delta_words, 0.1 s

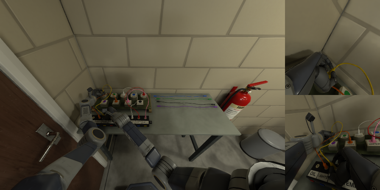R -280 562 413, -79 61 2, 1 -2 100, 1, tips 18 34 106, 19 57 107, 6 44 64, -10 43 57, -22 41 52. L -343 538 659, 59 38 71, 76 3 -65, 1, tips 18 -34 107, 19 -56 108, 7 -44 64, -10 -42 58, -22 -41 53. Base. Camera 625, 0 66 75, 100 0 0

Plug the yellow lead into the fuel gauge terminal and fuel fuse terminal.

R away 4 close 1t500503499i500496498m500500500r500500500l501500500 L left 1 down 2 near 1 tipaway 0 close 1t500495497i501504498m500500500r500500500l500501500 B500500500
